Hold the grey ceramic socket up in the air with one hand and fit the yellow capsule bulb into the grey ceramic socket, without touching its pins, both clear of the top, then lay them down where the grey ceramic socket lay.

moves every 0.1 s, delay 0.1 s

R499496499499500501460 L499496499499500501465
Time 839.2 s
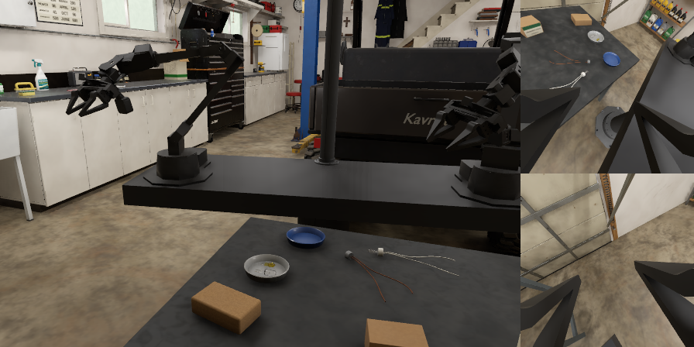C517 R375540510457565438419503559066 L599548460427568490480494598066

R506498495500498502460 L497496498498501501500
R516500488501494503473 L493498496497503501500
R530504479503488504500 L488501493495506500500
R541508471505483505500 L484503490494508499500
R548511466506480506500 L481505487493510498500
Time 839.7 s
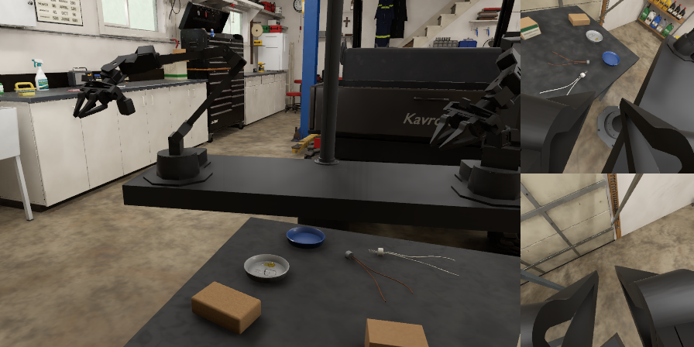C517 R380541507461566436415501553022 L598549459427568491484496599031

R551512463506478506500 L479507485492511497500
R553514462506477505500 L478509484492512497500
R554517462507477504500 L477509484491513496500
R554516460507476504500 L476509484491513496500
R554512458507476506500 L476509484491513496500
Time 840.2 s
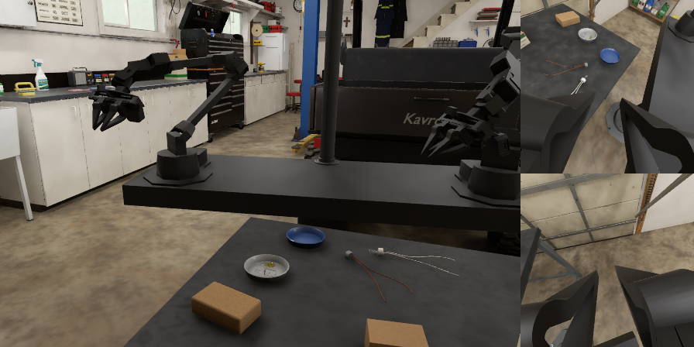C517 R399548493477572434404494527022 L591554454430572496500506600031

R555510457506475506500 L476510484491514496500
R556512457506475505500 L476510484491514496500
R556512458506475505500 L476510485491514497500
R555512458506475505500 L476510486491514497500
R555512458506475505500 L476510486491514496500
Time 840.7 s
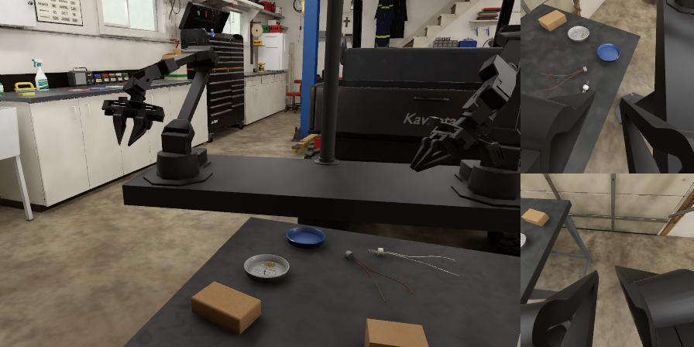C517 R419554478493577437401488496022 L583560450435576501519516597031

R555512458506476505500 L477509485491514496500
R556513458506476505500 L476509485491514496500
R556513458506476504500 L477509485491514496500
R556513459506476504500 L476510485491514496500
R555513460506476503500 L476509484491514497500
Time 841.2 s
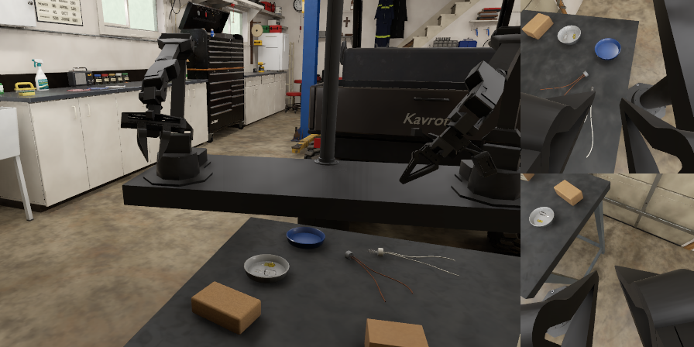C517 R440561464508584446408485464022 L575565444441580504538523590031

R556514460506477503500 L476509484491515497500
R556515460506477503500 L476509484492514497500
R556515460507477503500 L476509485492514496500
R556514461507477503500 L476510485491514496500
R556514461507477503500 L475509485491515496500
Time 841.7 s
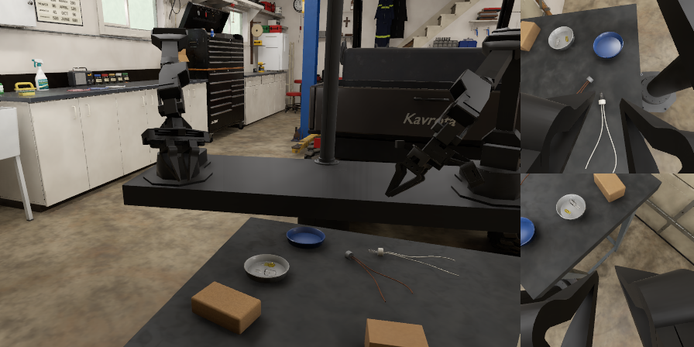C517 R460567449518589458425485436022 L568571439447584506555529578031

R556513461507477503500 L475509485491515496500
R556513461507477503500 L476509485491514497500
R556513461507477502500 L476509485491514497500
R556513461507477502500 L476510485491514497500
R556512461507477502500 L476512485491513497500
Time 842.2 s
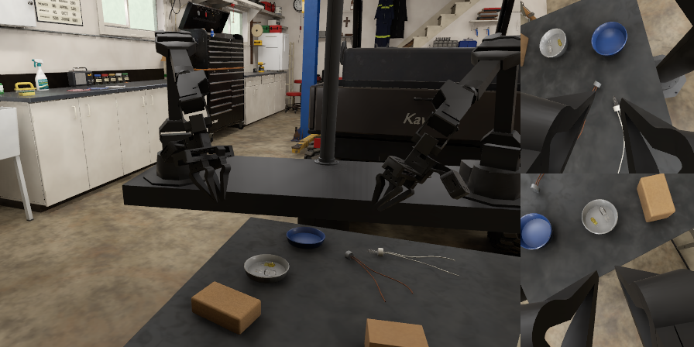C517 R480574435524594475448490415022 L560577434453588507570532563031

R555513463507477503500 L476514486492512497500
R554514464506477503500 L476517487493510498500
R550518468506480502500 L477518489494507499500
R543523473504483501500 L480517492
R532528481503488501500 L483514493497502502500
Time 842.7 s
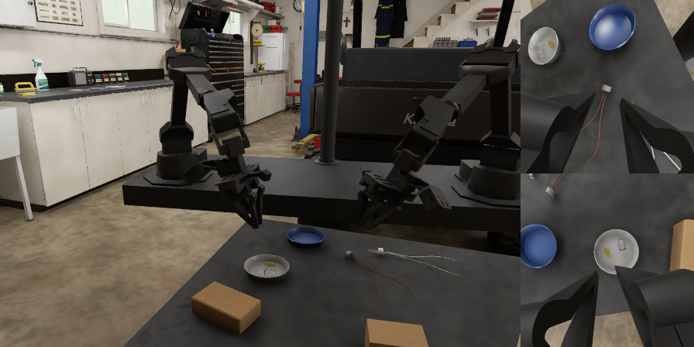C517 R500582421525596492475498403022 L553586429459591506580533551031

R521531489 L486511495
R513527494 L488508495
R508520497 L489504496
R506510496 L491500497
L492496497
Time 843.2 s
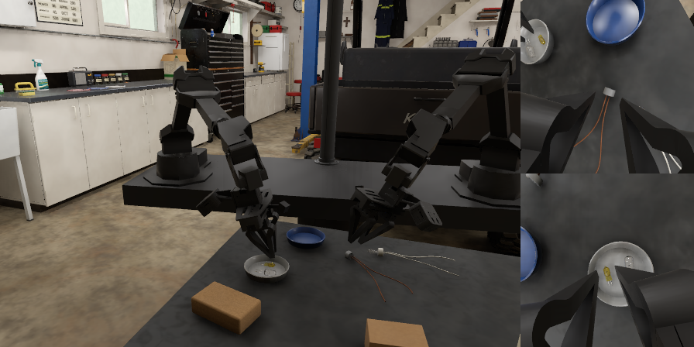C517 R505594418524597497483501401022 L550593428459591505580533550031

hold
hold
hold
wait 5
R503487498497498497500 L493497499500503498497
R502482498495496496500 L492503501502505495497
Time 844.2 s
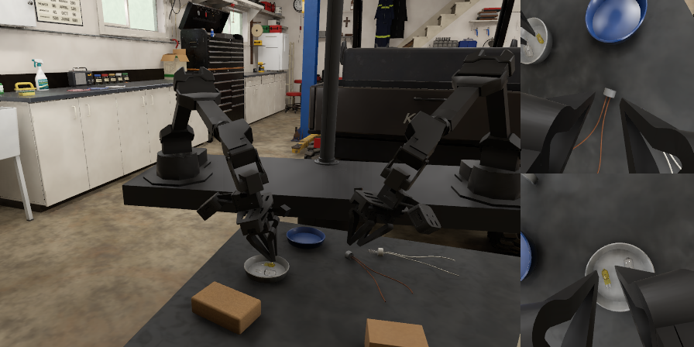C517 R506596418524597497483501401022 L549594428459591505580533550031

R500493499496496497500 L491508502503506494500
R498502499498498498500 L491510501
R498502497 L491507498
R499501497 L491504496
R499500497 L492499496498501502500
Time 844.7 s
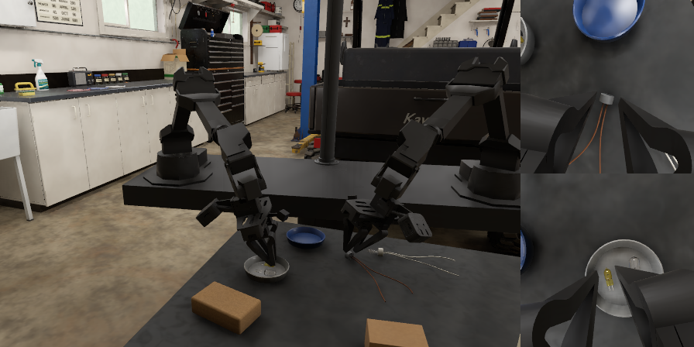C517 R506599419526597497487501401022 L548599429466593511585526547028

hold
hold
hold
hold
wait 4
R500495497499500499479 L494492498499500502472
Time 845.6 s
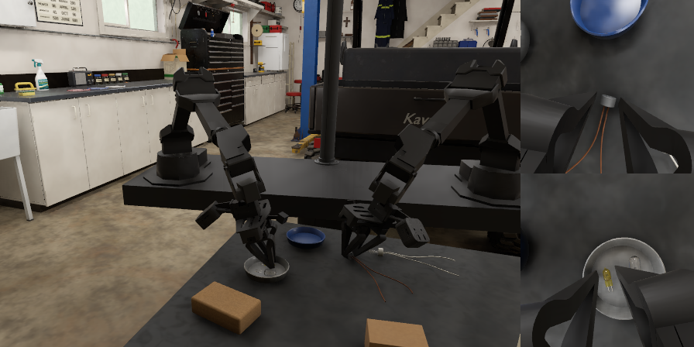C517 R505600419526597497487500401022 L547600429466593511585526546028

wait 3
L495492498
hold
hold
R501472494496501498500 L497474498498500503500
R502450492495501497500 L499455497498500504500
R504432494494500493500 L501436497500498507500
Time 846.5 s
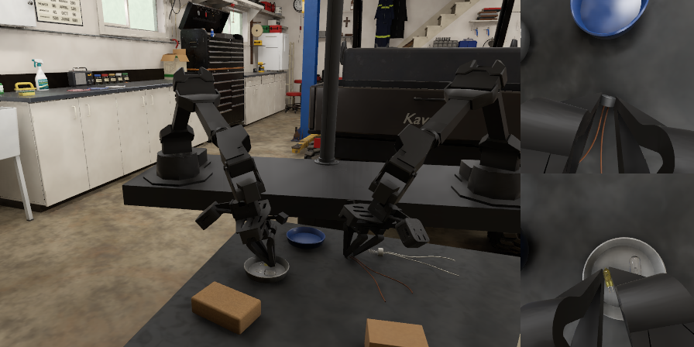C517 R505600419526597497487501401008 L547600429466593511585526546016

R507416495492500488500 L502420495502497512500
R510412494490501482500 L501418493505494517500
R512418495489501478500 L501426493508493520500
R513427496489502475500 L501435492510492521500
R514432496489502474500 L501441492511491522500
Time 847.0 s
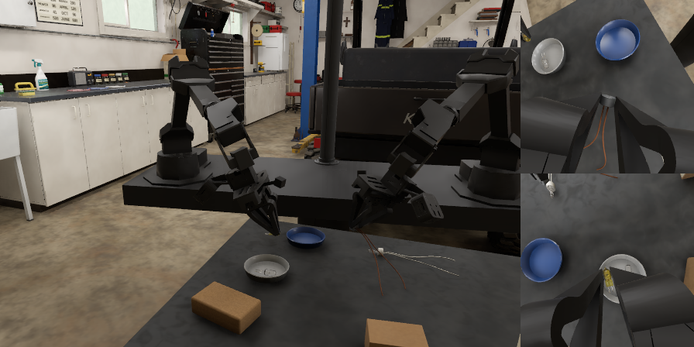C517 R508582419541591494487499401009 L548582428453587517579532553017

R513434496489502473500 L501443492511491522500
R512435497489502473500 L500443492511491522500
R512435498489502473500 L501442492511491522500
R511435498489503474500 L501442492512491522500
R512434499490503474500 L502442492512491522500
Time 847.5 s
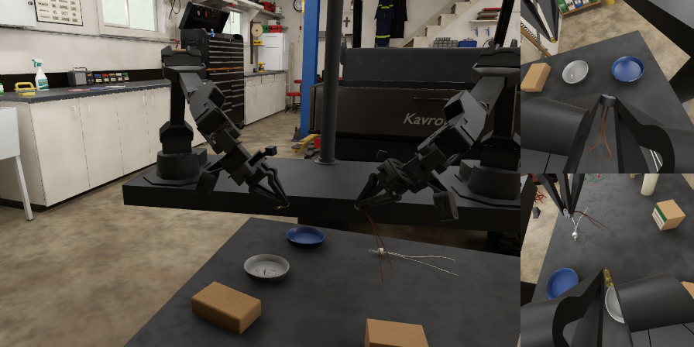C517 R513567419567573486485496401008 L549570426432569525563537568016

R511434499490503474500 L502441492511491522500
R511435499490502473500 L503442492511491522500
R511438499490502473500 L502444493511491522500
R513450500492502474500 L502454493513491522500
R515462500494502474500 L500463493514491521500
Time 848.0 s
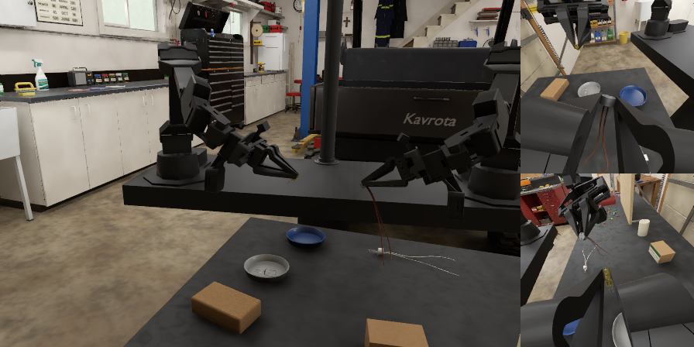C517 R518553419586547481481494402008 L549558423415545527545536582016

R516467501494502474500 L499470492514490520500
R516470501494502474500 L498476492514490520500
R518475501494501474500 L496481493514491520500
R519480500495501474500 L495485494514491520500
R520481500494501474500 L495489493515491519500
